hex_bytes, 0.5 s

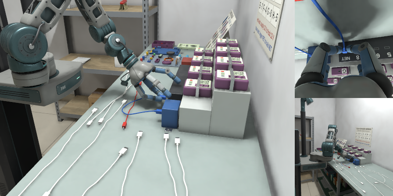R 53 423 903, 69 69 -24, 71 -56 42, 81, tips 0 -18 156, 21 0 157, 0 83 158, -87 0 157. Base. Camera 1276, 0 44 90, 100 1 0

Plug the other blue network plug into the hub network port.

7C385286280080080096B800800800800800800800800800800800800800800800
